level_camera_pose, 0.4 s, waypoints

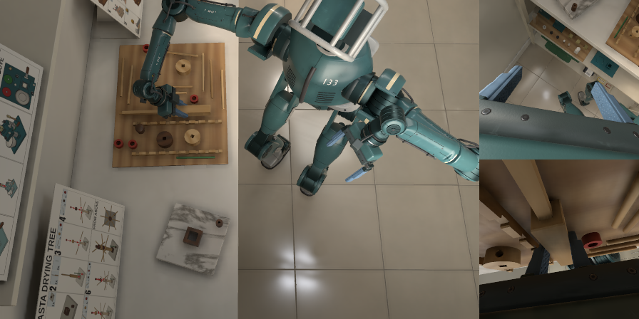R -193 1588 797, 57 82 3, -4 0 100, 29. L 303 1276 481, -49 85 -22, -39 1 92, 110. Base. Camera 1614, 1 94 35, 100 -1 0
R452897449557582503496500600029 L576819370451585478461501592110 B500500500

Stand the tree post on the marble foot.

R452883449556583503495500600000
